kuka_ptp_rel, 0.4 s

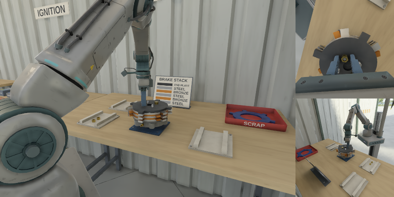R joints -13 42 36 87 -27 60 -95, 520 340 133, 0 0 -100, 49 87 0, 30. Torso joints 511. Base. Camera 89 -324 370, 55 79 -27, 82 -57 -2

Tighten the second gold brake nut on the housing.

PTP_REL {A1 1.07, A2 0.40, A3 1.89, A4 0.34, A5 -1.91, A6 0.09, A7 -8.94}
GRIP(0.1)
